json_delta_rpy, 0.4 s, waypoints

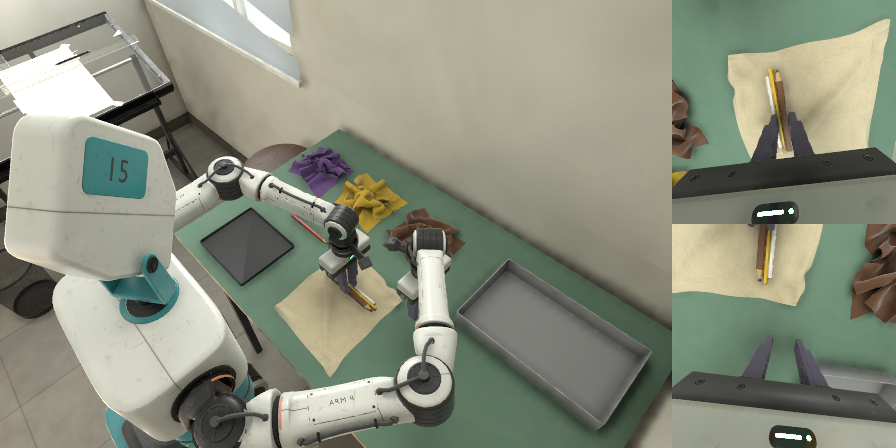R 539 -233 72, 0 0 -100, 100 1 0, 40. L 474 -44 41, 0 0 -100, -100 0 0, 20. Base. Camera 82 -532 1025, 40 52 -76, 74 -67 -7

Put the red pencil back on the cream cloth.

{"right": {"position": {"x": 0.0, "y": 0.1, "z": 0.0}, "rotation": {"roll": -0.1, "pitch": 0.1, "yaw": 0.0}}, "left": {"position": {"x": 40.5, "y": 148.6, "z": 11.2}, "rotation": {"roll": 0.1, "pitch": 0.1, "yaw": 0.0}}, "base": {"forward": -0.1, "left": 0.0, "turn_left": 0.0}}
